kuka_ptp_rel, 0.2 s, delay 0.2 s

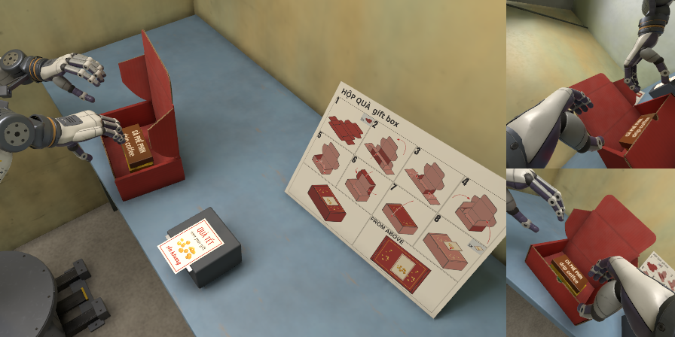R joints 35 21 -43 105 28 -65 17, 577 -17 942, 19 14 -97, 81 54 23, 57, tips 15 12 124, 21 84 125, 4 84 125, -12 84 122, -28 87 109. L joints -6 17 -1 109 92 -24 -71, 559 177 956, 74 -41 -53, -46 26 -85, 60, tips 15 -9 125, 21 -84 126, 4 -84 125, -12 -85 122, -27 -87 109. Torso joints 748. Camera 781 -718 1604, 14 64 -76, 98 -22 -1

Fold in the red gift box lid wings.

R: PTP_REL {A1 2.39, A2 4.46, A3 1.56, A4 -4.33, A5 20.53, A6 3.81, A7 -19.09}
R: GRIP(59.5)
L: PTP_REL {A1 0.13, A2 -0.03, A3 0.06, A4 -0.26, A5 0.22, A6 -0.11, A7 -0.18}
